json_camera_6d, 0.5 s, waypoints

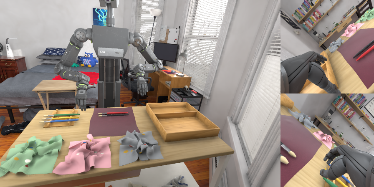R -348 93 868, -3 99 16, 26 16 -95, 23, tips 13 21 105, 20 57 105, 5 57 105, -9 34 55, -18 33 50. L 0 -5 1022, -2 99 13, -26 -12 96, 81, tips 13 10 103, 18 -89 104, 3 -90 105, -11 -90 102, -24 -88 86. Base. Camera 499, 8 -93 -37
{"right": {"position": [-0.348, 0.093, 0.868], "rotation": [0.965, -0.018, 0.263, 0.262, 0.165, -0.951], "gripper": 0.023, "thumb": [0.013, 0.021, 0.105], "index": [0.020, 0.057, 0.105], "middle": [0.005, 0.057, 0.105], "ring": [-0.009, 0.034, 0.055], "little": [-0.018, 0.033, 0.050]}, "left": {"position": [0.000, -0.005, 1.022], "rotation": [-0.965, 0.018, -0.263, -0.263, -0.125, 0.957], "gripper": 0.081, "thumb": [0.013, 0.010, 0.103], "index": [0.018, -0.089, 0.104], "middle": [0.003, -0.090, 0.105], "ring": [-0.011, -0.090, 0.102], "little": [-0.024, -0.088, 0.086]}, "base": [0.000, 0.000, 0.000]}

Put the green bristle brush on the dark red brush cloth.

{"right": {"position": [-0.458, 0.098, 0.845], "rotation": [0.964, -0.018, 0.266, 0.267, 0.075, -0.961], "gripper": 0.023, "thumb": [0.013, 0.022, 0.104], "index": [0.020, 0.057, 0.105], "middle": [0.005, 0.057, 0.105], "ring": [-0.009, 0.034, 0.055], "little": [-0.018, 0.033, 0.050]}, "left": {"position": [-0.001, -0.006, 1.022], "rotation": [-0.965, 0.018, -0.263, -0.263, -0.126, 0.957], "gripper": 0.081, "thumb": [0.013, 0.010, 0.103], "index": [0.018, -0.089, 0.104], "middle": [0.003, -0.090, 0.105], "ring": [-0.011, -0.090, 0.102], "little": [-0.024, -0.088, 0.086]}, "base": [0.000, 0.000, 0.000]}
